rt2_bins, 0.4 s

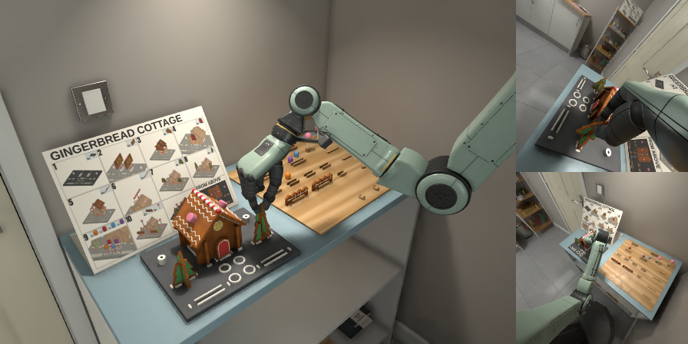R 429 413 114, -1 7 -100, -11 99 7, 0, tips 19 45 148, 22 66 150, 8 54 76, -13 52 68. Camera -253 689 631, 80 -32 -50, -39 -92 -4

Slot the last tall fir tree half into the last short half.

0 128 128 120 128 128 128 255 128 128 128 128 128 128 128 128 128 128 128 128
